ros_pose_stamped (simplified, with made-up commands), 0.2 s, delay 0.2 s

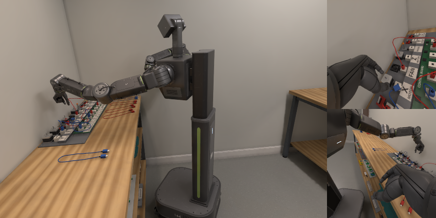R 332 -121 196, -45 14 -88, 29 96 0, 17, tips 12 19 105, 13 60 105, 5 36 63, -8 33 56, -18 32 50. L 706 330 155, -3 -29 -96, -99 11 0, 15, tips 12 -20 104, 13 -59 105, 5 -36 62, -8 -34 56, -18 -33 50. Base. Camera -399 1102 526, 43 -83 -36, -90 -44 -6
right_pose: {position: {x: 0.3316, y: -0.1207, z: 0.1958}, orientation: {x: -0.144, y: -0.959, z: -0.037, w: 0.241}}
right_gripper: {position: 0.0166}
right_thumb: {thumb_x: 0.0125, thumb_y: 0.0189, thumb_z: 0.1047}
right_index: {index_x: 0.0128, index_y: 0.0597, index_z: 0.1051}
right_middle: {middle_x: 0.0054, middle_y: 0.0364, middle_z: 0.0625}
right_ring: {ring_x: -0.0084, ring_y: 0.0335, ring_z: 0.0556}
right_little: {little_x: -0.0177, little_y: 0.0323, little_z: 0.0500}
left_pose: {position: {x: 0.7058, y: 0.3296, z: 0.1547}, orientation: {x: 0.661, y: -0.736, z: 0.101, w: 0.109}}
left_gripper: {position: 0.0153}
left_thumb: {thumb_x: 0.0124, thumb_y: -0.0199, thumb_z: 0.1043}
left_index: {index_x: 0.0129, index_y: -0.0593, index_z: 0.1054}
left_middle: {middle_x: 0.0054, middle_y: -0.0364, middle_z: 0.0621}
left_ring: {ring_x: -0.0083, ring_y: -0.0336, ring_z: 0.0556}
left_little: {little_x: -0.0180, little_y: -0.0331, little_z: 0.0496}
base: {forward: 0.0000, left: 0.0000, turn_left: 0.000}

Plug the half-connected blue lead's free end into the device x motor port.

right_pose: {position: {x: 0.3315, y: -0.1207, z: 0.1958}, orientation: {x: -0.144, y: -0.959, z: -0.037, w: 0.241}}
right_gripper: {position: 0.0165}
right_thumb: {thumb_x: 0.0127, thumb_y: 0.0188, thumb_z: 0.1047}
right_index: {index_x: 0.0127, index_y: 0.0597, index_z: 0.1050}
right_middle: {middle_x: 0.0054, middle_y: 0.0364, middle_z: 0.0627}
right_ring: {ring_x: -0.0084, ring_y: 0.0334, ring_z: 0.0557}
right_little: {little_x: -0.0174, little_y: 0.0324, little_z: 0.0500}
left_pose: {position: {x: 0.7078, y: 0.3311, z: 0.1100}, orientation: {x: 0.661, y: -0.736, z: 0.100, w: 0.109}}
left_gripper: {position: 0.0152}
left_thumb: {thumb_x: 0.0124, thumb_y: -0.0200, thumb_z: 0.1043}
left_index: {index_x: 0.0128, index_y: -0.0590, index_z: 0.1054}
left_middle: {middle_x: 0.0053, middle_y: -0.0360, middle_z: 0.0625}
left_ring: {ring_x: -0.0083, ring_y: -0.0336, ring_z: 0.0559}
left_little: {little_x: -0.0178, little_y: -0.0331, little_z: 0.0495}
base: {forward: 0.0000, left: 0.0000, turn_left: -0.001}
